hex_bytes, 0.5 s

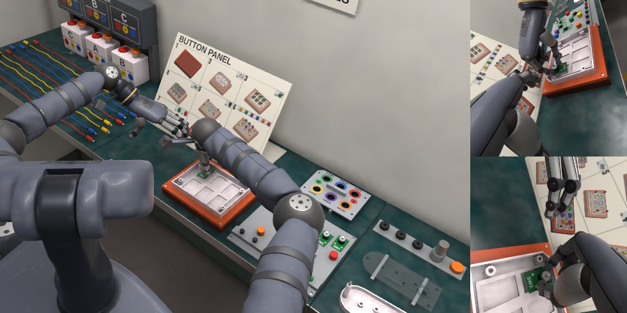R -24 818 877, 13 99 -1, -11 3 99, 6, tips 15 32 124, 15 62 125, 6 44 68, -10 41 61, -21 40 55. L -165 792 946, 17 98 -5, -96 17 24, 96, tips 16 33 110, 21 -126 110, 4 -127 112, -12 -128 108, -30 -122 87. Camera 1724, 4 66 75, 100 -6 0

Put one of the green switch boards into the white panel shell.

80E80C85B800800800F88800800800800800800800800800800800800800800800800801800800800800000800800800800800800800800800800800800800800800
